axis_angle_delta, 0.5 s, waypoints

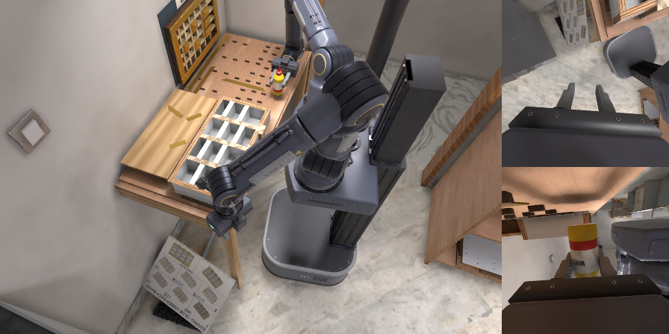R 255 -306 923, 18 98 -9, -98 19 0, 43. L 279 424 1052, 0 -1 -100, -58 -81 1, 40. Base. Camera 151 770 1879, 12 -55 -83, -98 -19 -2

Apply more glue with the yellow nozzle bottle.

right position: 0.4 0.6 3.4; rotation: -0.56 0.03 0.82 17.4; gripper: 3.6
left position: 0.0 0.0 0.0
base: 0.0 0.0 0.0
